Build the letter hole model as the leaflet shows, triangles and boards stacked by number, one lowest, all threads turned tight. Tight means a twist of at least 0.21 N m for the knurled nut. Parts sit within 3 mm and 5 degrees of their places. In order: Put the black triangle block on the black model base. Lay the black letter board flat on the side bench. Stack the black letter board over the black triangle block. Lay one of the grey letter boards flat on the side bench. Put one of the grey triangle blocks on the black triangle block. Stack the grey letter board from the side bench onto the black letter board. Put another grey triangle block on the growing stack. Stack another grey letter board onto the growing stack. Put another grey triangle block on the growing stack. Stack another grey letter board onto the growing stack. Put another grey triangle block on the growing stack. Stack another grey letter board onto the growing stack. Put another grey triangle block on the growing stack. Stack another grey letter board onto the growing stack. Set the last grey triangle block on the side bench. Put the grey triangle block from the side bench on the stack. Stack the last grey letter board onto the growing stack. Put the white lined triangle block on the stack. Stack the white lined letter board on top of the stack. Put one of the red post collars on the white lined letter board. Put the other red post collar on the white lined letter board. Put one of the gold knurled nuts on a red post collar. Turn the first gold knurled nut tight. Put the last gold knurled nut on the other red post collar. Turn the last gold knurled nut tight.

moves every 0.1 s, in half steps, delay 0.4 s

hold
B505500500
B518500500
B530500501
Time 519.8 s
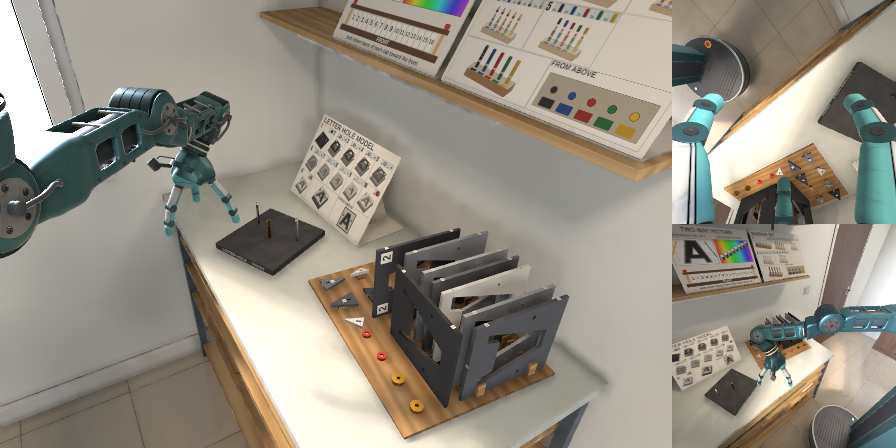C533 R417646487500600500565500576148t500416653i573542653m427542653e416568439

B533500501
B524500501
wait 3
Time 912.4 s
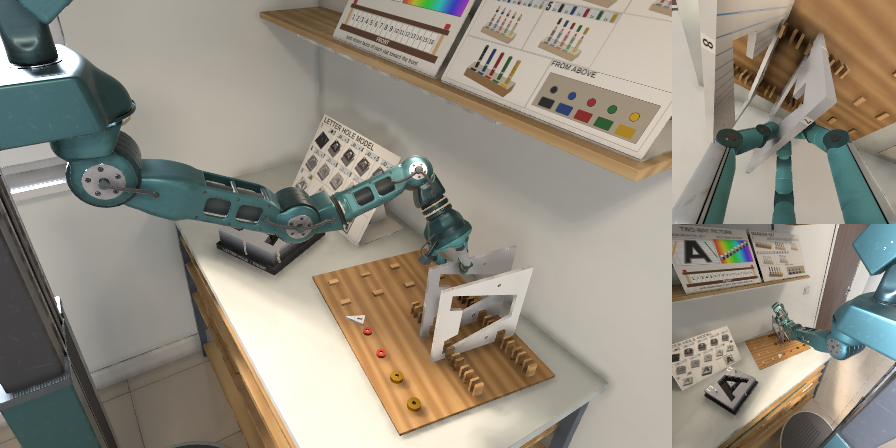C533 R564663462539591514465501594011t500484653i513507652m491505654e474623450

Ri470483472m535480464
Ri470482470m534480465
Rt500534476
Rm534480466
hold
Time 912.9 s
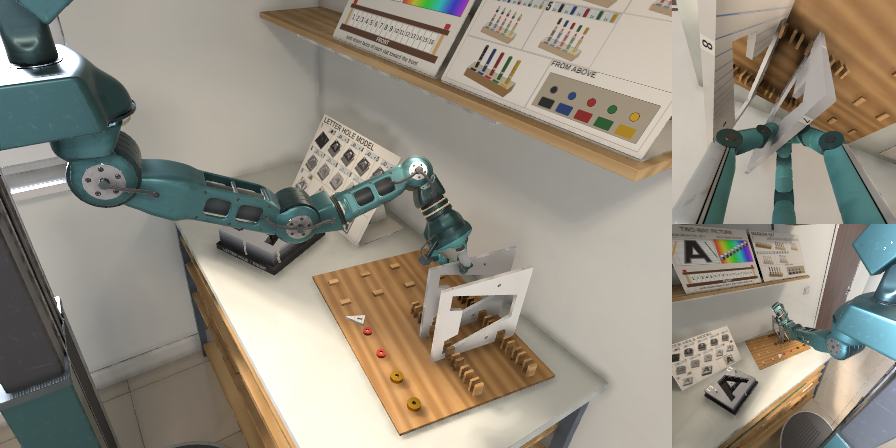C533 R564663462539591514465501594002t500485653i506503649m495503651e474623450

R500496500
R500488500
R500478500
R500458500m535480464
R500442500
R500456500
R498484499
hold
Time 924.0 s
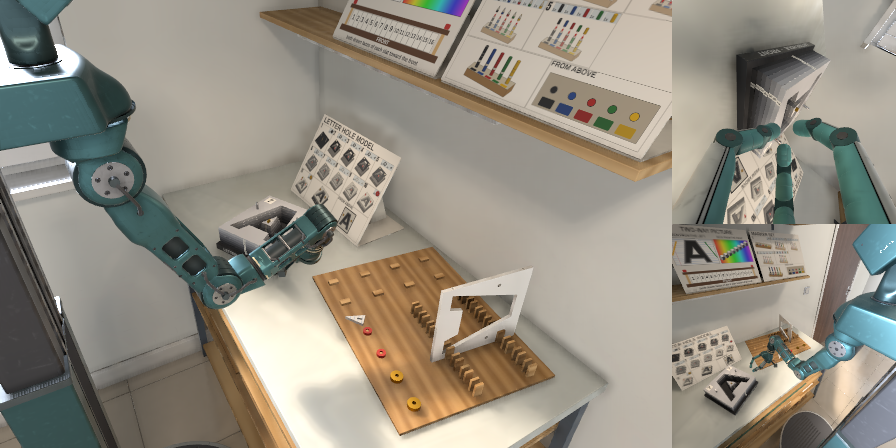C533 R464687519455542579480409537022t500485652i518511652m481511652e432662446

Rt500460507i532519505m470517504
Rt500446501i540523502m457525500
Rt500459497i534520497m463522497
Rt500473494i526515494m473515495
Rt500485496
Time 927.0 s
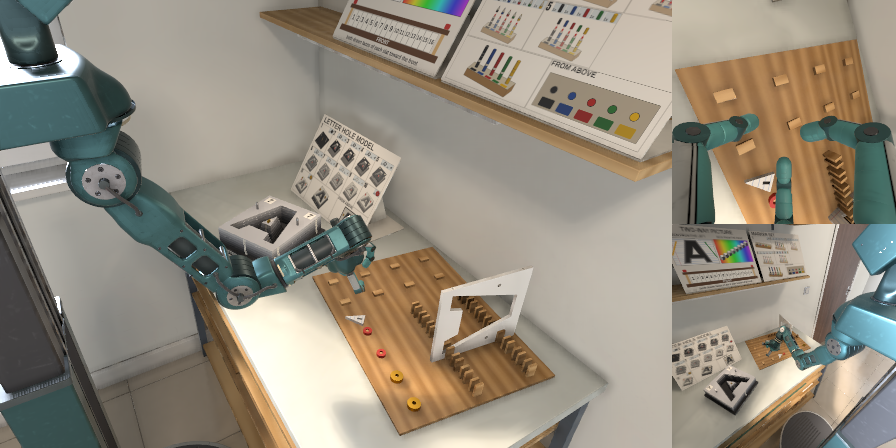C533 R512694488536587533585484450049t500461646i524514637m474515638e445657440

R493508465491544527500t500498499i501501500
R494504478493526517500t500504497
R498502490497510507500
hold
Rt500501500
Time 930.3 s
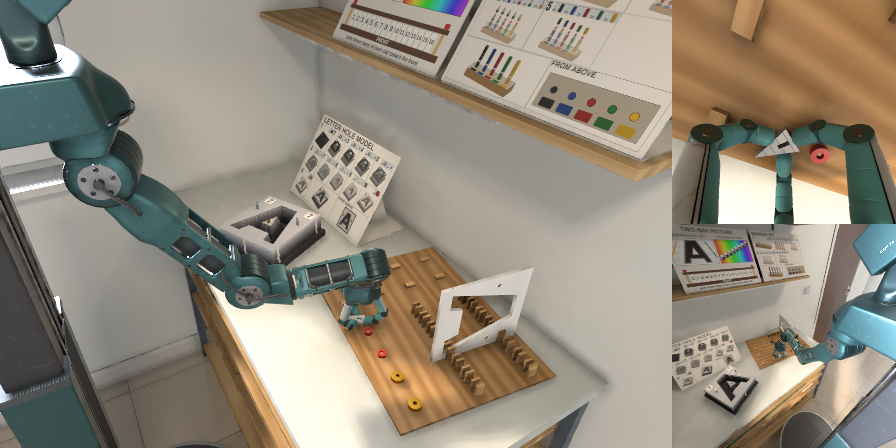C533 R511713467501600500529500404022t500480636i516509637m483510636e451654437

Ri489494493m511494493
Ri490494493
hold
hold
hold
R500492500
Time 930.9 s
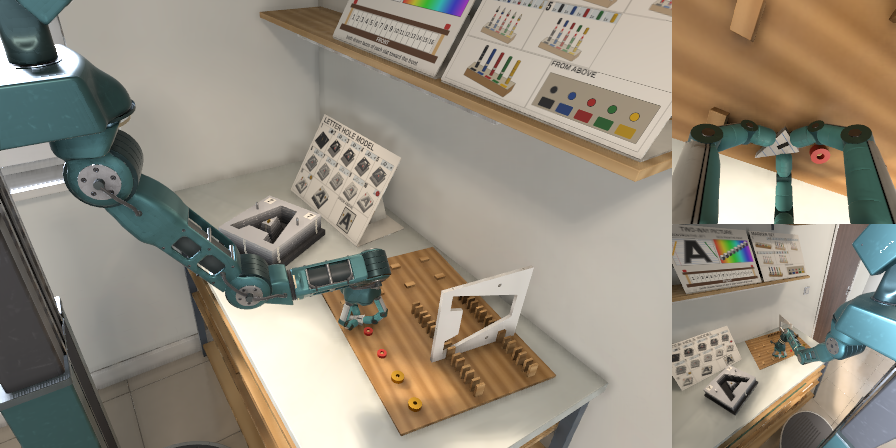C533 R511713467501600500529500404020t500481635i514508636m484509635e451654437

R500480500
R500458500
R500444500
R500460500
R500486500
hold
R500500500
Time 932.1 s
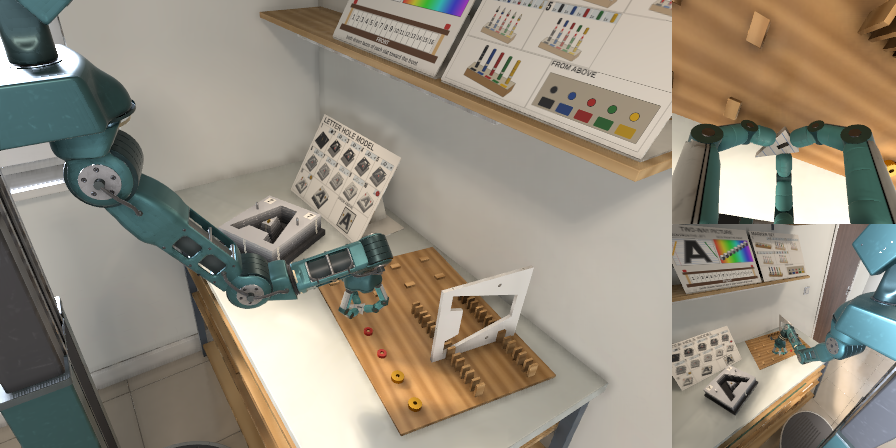C533 R511704467501600500529500404019t500481636i514508635m484509636e451654437

R500460500
R500470500
R498484499
hold
hold
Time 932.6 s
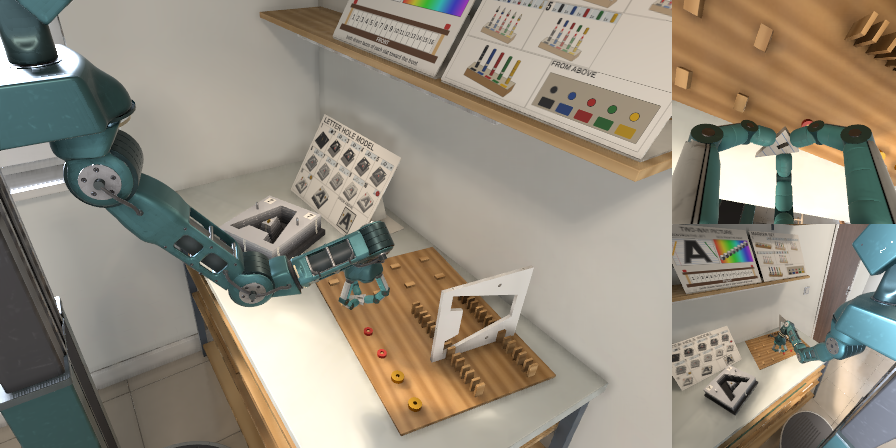C533 R511695467501600500529500404019t500481636i514508635m484509636e452653437

hold
B497500500
B488500500
B481500500
Rm510493492 B483500500
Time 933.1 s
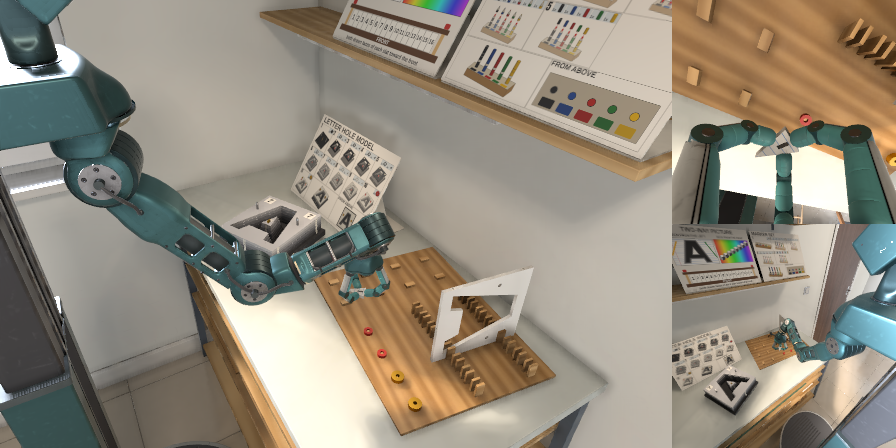C533 R510691467501600500529500404019t500481636i514508635m484509636e453652437

Rm510493492 B492500503
Rm510493492 B499500514
Rm510492492 B501500531
R508506508m510492492 B501500547
R498500504500498500500m510492492 B501500558
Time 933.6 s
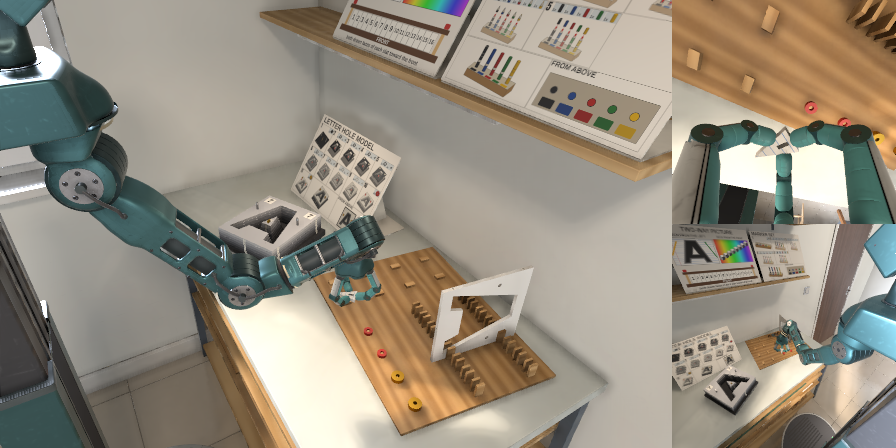C533 R504691464501600500529500404019t500481636i514508635m484509636e448652434

Rm510492492 B500500566
R494496499m510492492 B499500570
Ri491494494m510492492 B500500569
Rm510492492 B500500563
Rm510492492 B500500554
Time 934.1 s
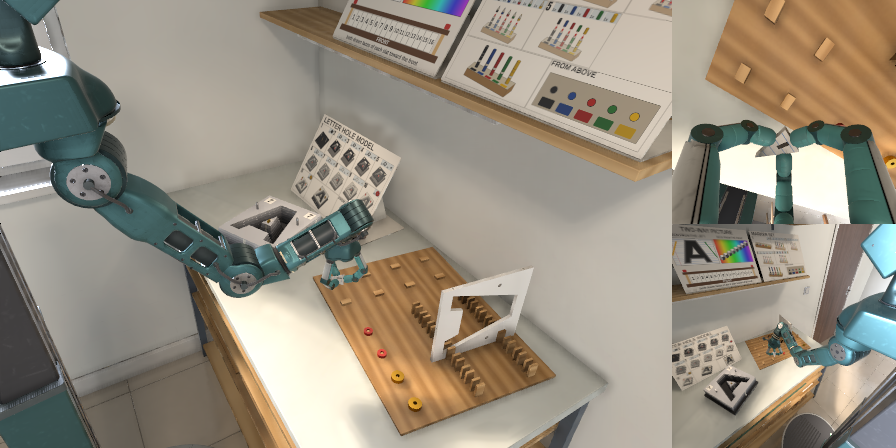C533 R496691483501600500544500410019t500481636i514508635m484509636e445652443

Rm510492492 B500500541
Rm510492492 B500500525
R500498497m510492492 B502500509
R504500496m510492492 B510500500
Ri491494494m510492492 B518500499
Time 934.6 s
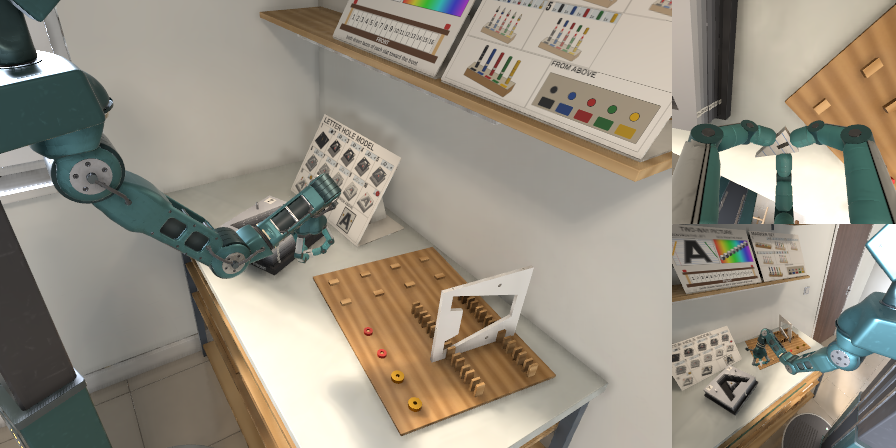C533 R477691509501600500564500423019t500481636i514508636m484509636e436652458

Ri491494494m510492492 B520500500
Ri491494494m510492492 B512500500
Ri491494494m510492492
Ri491494494m510492492
Ri491494494m510492492
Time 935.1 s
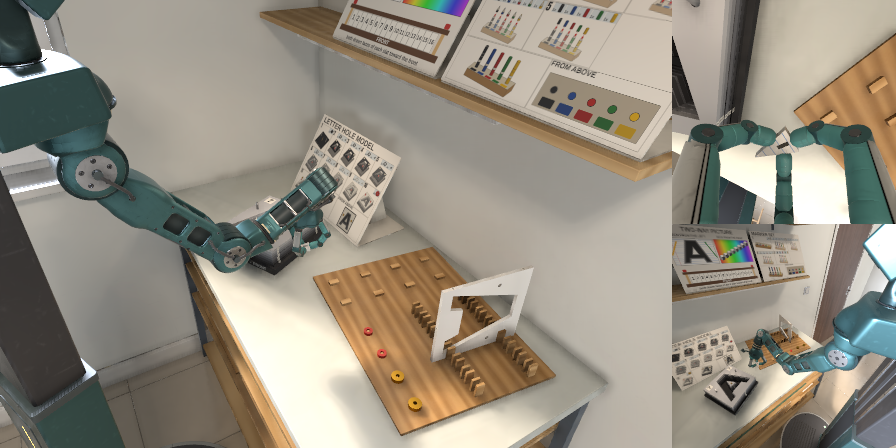C533 R478691515501600501566500425019t500481636i514508636m484509636e437652465

R499498499t500508495i491494494m510492492
Ri491494494m510492492
Ri491494494m510492492
Ri491494494m510492492
Ri491494494m510492492
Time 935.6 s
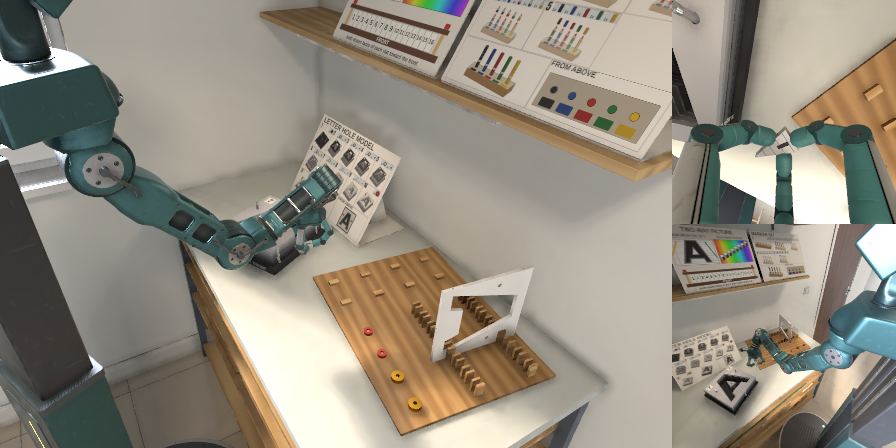C533 R478691515501600501566500425019t500481636i514508636m484509636e438652466

Ri491494494m510492492
R501500501501498499500i491494494m510492492
R508502514503486489500i491494494m510492492
R513502526506470478500i491494494m510491492
R517498542510452463500i491494494m510491492
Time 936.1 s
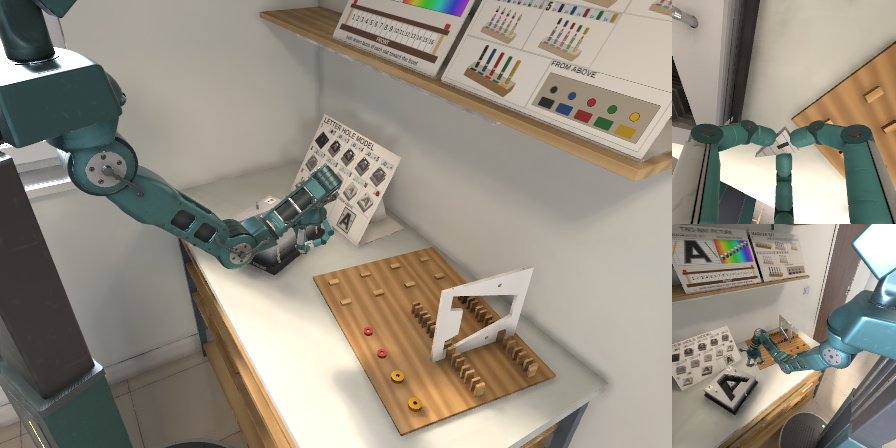C533 R478691516501600500566500425019t500481636i514508636m484509636e438652466

R521494552513438452500i491494494m510491492
R520492556511432448500i491494494m510491492
R517492553507430449500i491494494m510491492
R514488553504428452500i491494494m510491492
R510486551503428453500i491494494m510491492
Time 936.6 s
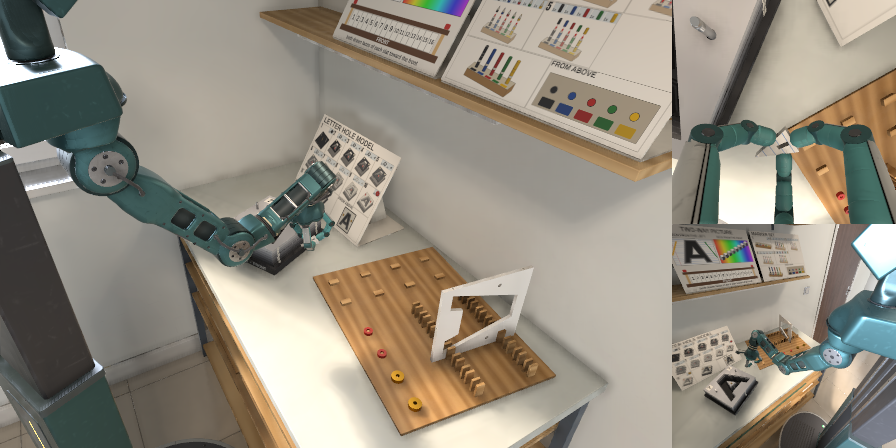C533 R482691525524596512585485450019t500481636i514508636m484509636e435652469

R504484548499426455500i491494494m510491492
R497482544494426456500i491494494m510491492
R490482542490426457500i491494494m510491492
R485486539486426459500i491494494m510491492
R479488536480424461500i491494494m510491492
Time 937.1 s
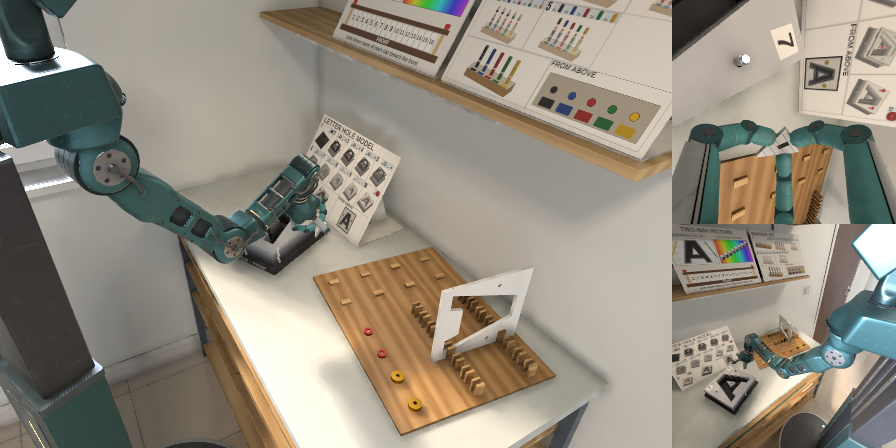C533 R486688538545581538587450502019t500481636i514508636m484509636e432653472

R472488535477422464500i491494494m510491492
R467488529473422465500i491494494m510491492
R464488526471422467500i491494494m510491492
R460486521468420467500i491494494m510491492
R457488519466420469500i491494494m510491492
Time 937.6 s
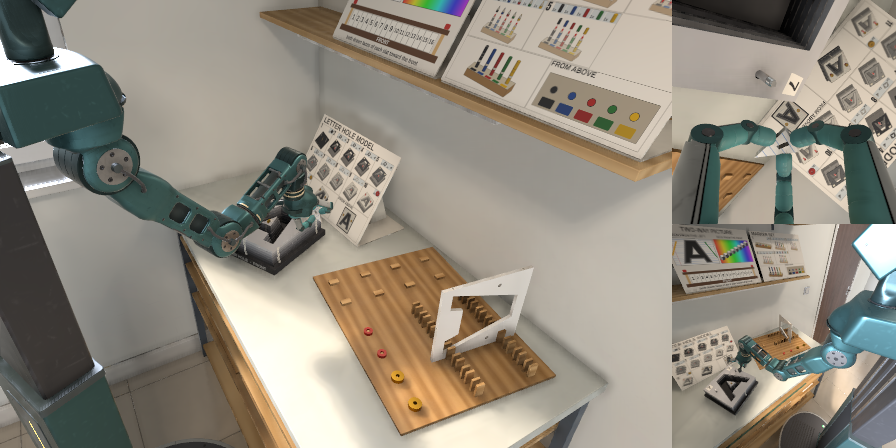C533 R482683549539570560540429558019t500481636i514508636m484509636e428652476

R452494513463420472500m510491492
R447498511460420475500m510491492
R443504507457422478500m510491492
R439508502457422480500m510491492
R438510498457422483500i491494495m510491492
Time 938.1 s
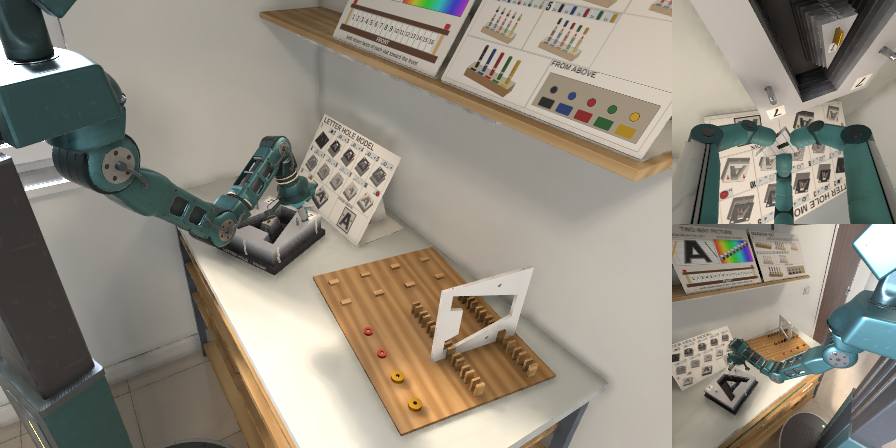C533 R471680555516579559467448579019t500481636i514508636m484509636e424650482

R439510497457424483500i491494495m510491492
R446508496459434486500m510491492
R456506494466446488500i491494494m510491492
R468504495476458492500i491494494m510491492
R479502495482470495500i491494494m510491492
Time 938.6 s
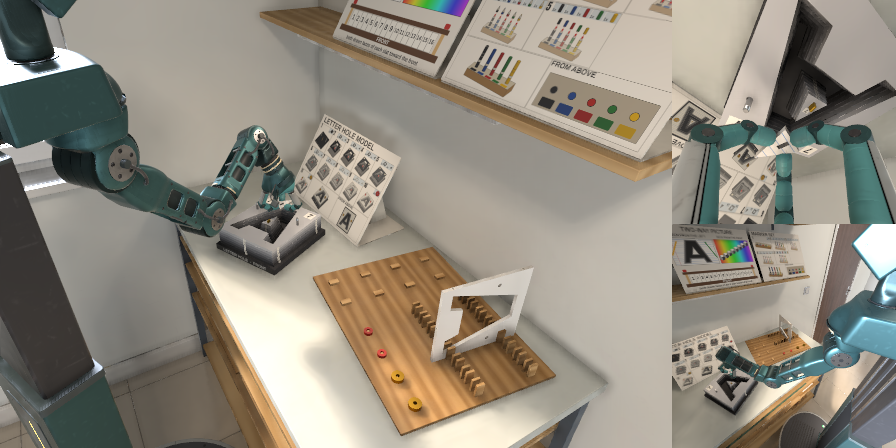C533 R455682555500596528412487545019t500481636i514508636m484509636e417648489

R490500498490484498500i491494494m510491492
Ri491494494m510491492
Ri492494494m510491492
Ri492494494m510491492
R499502499i492494494m510490492
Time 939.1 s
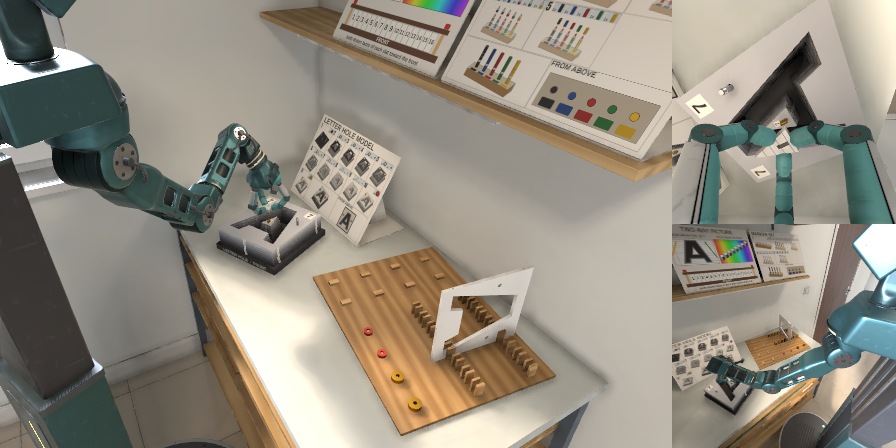C533 R446684553502600503400502506019t500481636i514508636m484509636e410647492

R499514499i492494494m510490492
R500524500499498501500i492494494m510490492
R503528500i492494494m510490491
R503528500499498501500i492494494m510490491
R500528500i492494494m510490491
R500526500i492494494m510490491
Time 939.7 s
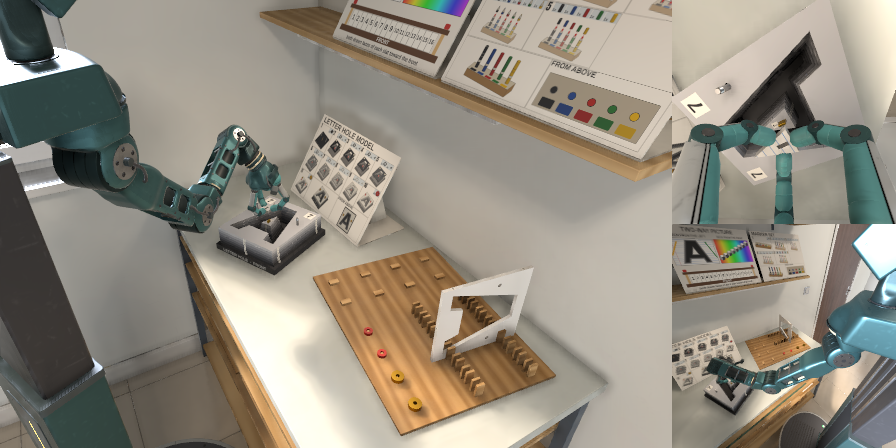C533 R445686553502600503400501505019t500481636i514508636m484509636e410647491

R500520500i492494494m510490491
R500514500i492494494m510490491
R500510500i492494494m510490491
R499510499i492494495m510490492
R499512499i492494495m510490492
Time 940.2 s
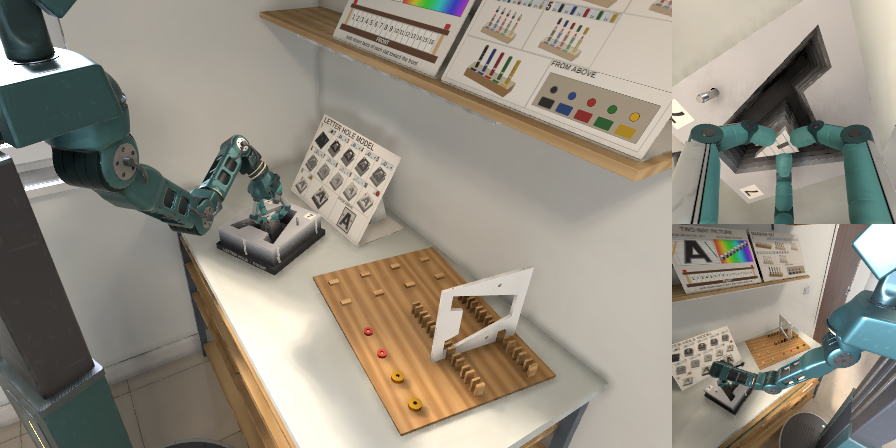C533 R446693553501600502400501504019t500481636i514508636m484509636e410648490

Ri492494495m510490492
Ri492494495m510490492
Ri492494495m510490492
Ri492494495m510490492
R500508500i492494495m509490492
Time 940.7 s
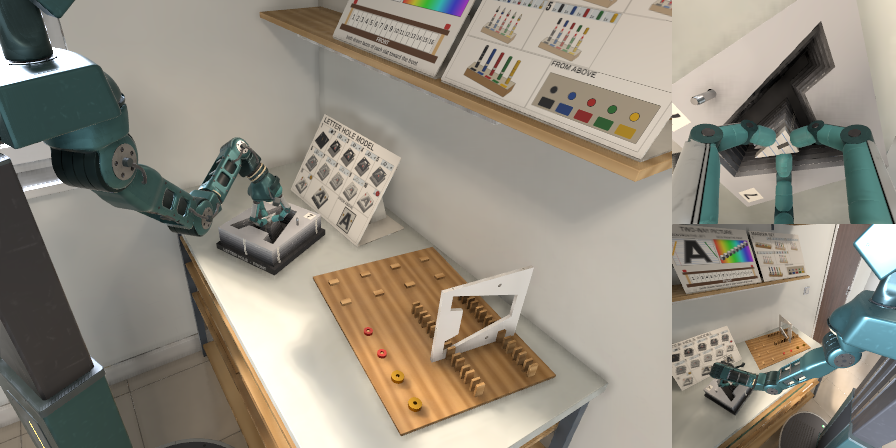C533 R446694553501600503400501504020t500481635i514508636m484509635e410649490

R500504500i492494495m509490492
Ri492494495m510490492
R497504500i492494495m510490492
Ri492494495m510490492
R499504499i492494495m510490492
R500504497i492494495m510490492
Ri492494495m510490492
Ri492494495m510490492
R503504497i492494495m510490492
R503504500i492494495m510490492
Ri492494495m510490492
